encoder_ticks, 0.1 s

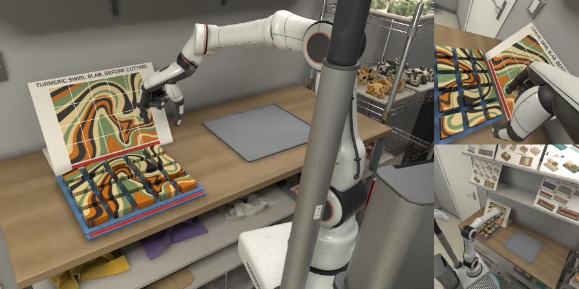R joints -23 7 101 17 54 -69, 549 320 169, -1 0 -100, 48 88 0, 52, tips 22 15 176, 21 117 178, 9 62 106, -14 57 94, -31 55 85. Torso joints 461. Base. Camera -507 507 724, 80 -29 -52, -32 -95 4
1783,2126,3194,2237,2664,1266,52,22,15,176,21,117,178,9,62,106,-14,57,94,-31,55,85,461,0,0,2048

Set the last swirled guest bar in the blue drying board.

done
